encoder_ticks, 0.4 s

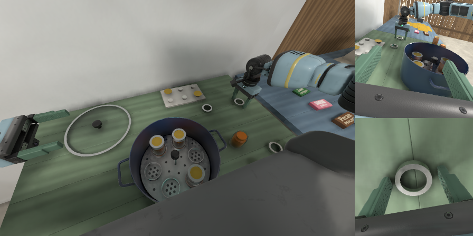R joints 113 62 -103 73 -87 73 -86, 540 -510 15, 0 0 -100, 99 11 0, 71. L joints 86 69 -69 105 -9 56 -97, 465 198 223, 1 -100 0, -100 -1 -1, 95. Torso joints 399. Base. Camera 188 -26 496, 58 -21 -78, -34 -94 0
3335,2758,875,2877,1061,2881,1066,71,3021,2833,1264,3238,1944,2681,941,95,399,0,0,2048

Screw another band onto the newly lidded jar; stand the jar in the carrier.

3335,2758,876,2878,1060,2881,1060,42,3021,2833,1264,3238,1944,2681,941,95,399,0,0,2048
